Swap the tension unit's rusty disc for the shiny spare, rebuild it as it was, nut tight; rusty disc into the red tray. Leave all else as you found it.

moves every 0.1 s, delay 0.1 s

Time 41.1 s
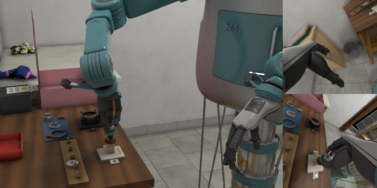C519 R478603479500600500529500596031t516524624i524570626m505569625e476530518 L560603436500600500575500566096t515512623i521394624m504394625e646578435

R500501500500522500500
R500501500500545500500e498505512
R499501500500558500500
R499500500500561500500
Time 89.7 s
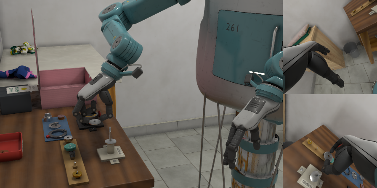C519 R472600475502600493406499466016t517525607i518567608m506545564e479541559 L560603436500600500575500566096t515512623i521394624m504394625e647578435

R515514510
R506514504
R501509500
hold
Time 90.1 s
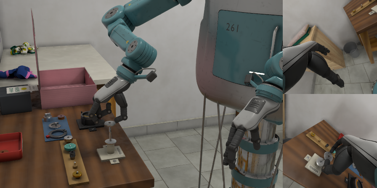C519 R477605479502600493405500469016t517525607i518567608m506545564e481544560 L560603436500600500575500566096t515512623i521394624m504394625e647578435

hold
R500500500
R501501501
R501503501
R501504500
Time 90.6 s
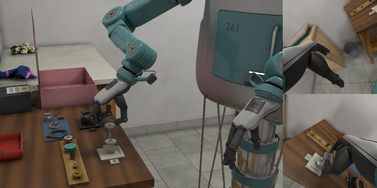C519 R478606479502600493405500469016t517525607i518567608m506545564e481544560 L560603436500600500575500566096t515512623i521394624m504394625e647578435

R500505500
hold
hold
hold
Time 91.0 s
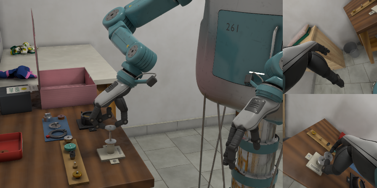C519 R478607479503600493405500469016t517525607i518567608m506545564e481545560 L560603436500600500575500566096t515512623i521394624m504394625e647578435

R500506500
R500512500500501501500
R500514500
R500514500500500500500
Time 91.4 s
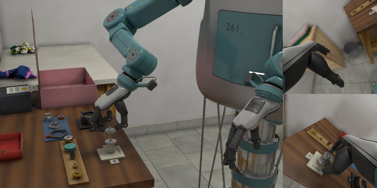C519 R478611479502600494405500470016t517525607i518567608m506545564e482547559 L560603436500600500575500566096t515512623i521394624m504394625e647578435

R500514500
R500513500
R500509500
R500505500t500503499i501495498m500500499
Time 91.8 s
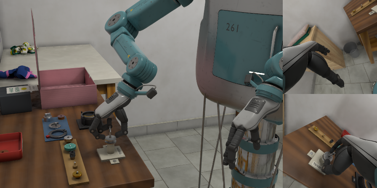C519 R477616479502600494405500469016t517525607i518567608m506545564e483549559 L560603436500600500575500566096t515512623i521394624m504394625e647578435

R500502500t500501499i500498499
R500501500t500499500i500501500m500500501
Rt500498500i500502500m500500501
Rt500497500i500503500
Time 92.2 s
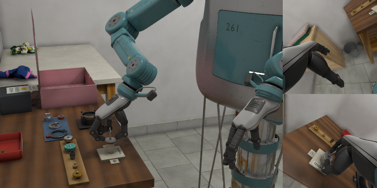C519 R477617479502600494405500470017t518524607i517568608m506545564e483549559 L560603436500600500575500566096t515512623i521394624m504394625e647578435

Rt499495500i499506500m500499503
Ri499506500m500499506
Rm500499507
Rm500500506
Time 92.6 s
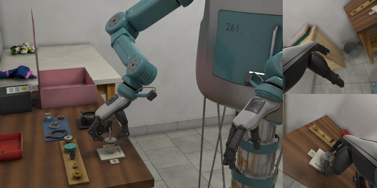C519 R477617479502600494405500469024t517519607i517574608m506543569e483549559 L560603436500600500575500566096t515512623i521394624m504394625e647578435

R500499500m500500504
R500494500m500500503
R500487500e495492501
R500479500
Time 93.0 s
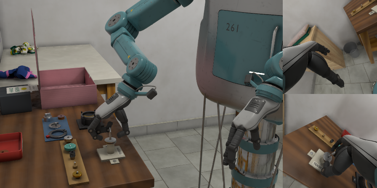C519 R477614479502600493405500470025t517519607i517575608m506543574e482548559 L560603436500600500575500566096t515512623i521394624m504394625e647578435

R499473499t500502500i500497500
R494473491t500501499i500498499
R489478480t500503499i500496499m500500499
R482487466t500504500i500497500m500500501
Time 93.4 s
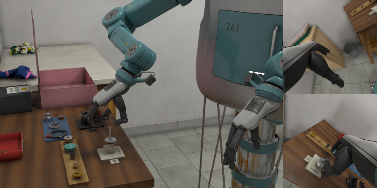C519 R475604475502600493405500470022t517521606i517572607m506543574e480544556 L560603436500600500575500566096t515512623i521394624m504394625e647578435

R476496457t499500500i500498500m500501500e495502462
R474504452t500499500m500500501e497503458
R474510453t500499500i500499500e502505457
R477519458t500502499i500497499m500500499e507507460
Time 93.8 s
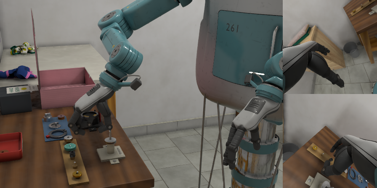C519 R465605456502600494405500470021t516521606i517570607m506544574e479546539 L560603436500600500575500566096t515512623i521394624m504394625e646578435

R481527465t501500500i500499500m499500500e510509465
R488532478t500502500i500498500m500500499e511511476
R494532490i500502501m500500501e510512487
R498527498e508510494
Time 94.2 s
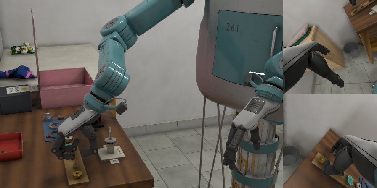C519 R459617446502600494405500470018t517523606i517568607m506544574e483550528 L560603436500600500575500566096t515512623i521394624m504394625e646578435

R500519501
R500509501
hold
R501501500
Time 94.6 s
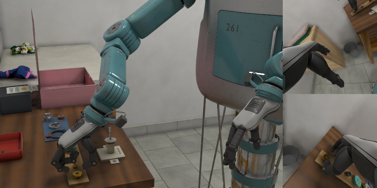C519 R459622446502600494405500469018t517524606i517570608m506544575e485552527 L560603436500600500575500566096t515512623i521394624m504394625e646578435

hold
hold
hold
R500503500
R500506500
